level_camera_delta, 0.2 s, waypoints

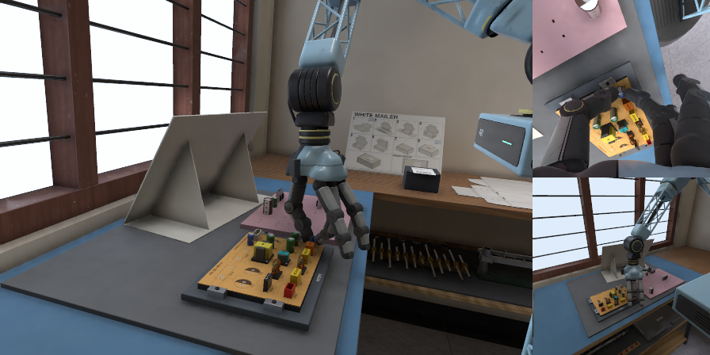R 110 266 663, 7 99 -8, 69 -11 -72, 7, tips 0 -16 175, 30 94 176, 0 14 178, -30 97 176. Base. Camera 330, 1 23 97, 100 -6 0

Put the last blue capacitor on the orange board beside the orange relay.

R500499500500500500493t500504499i500501500m500494498r500500500 B500500500
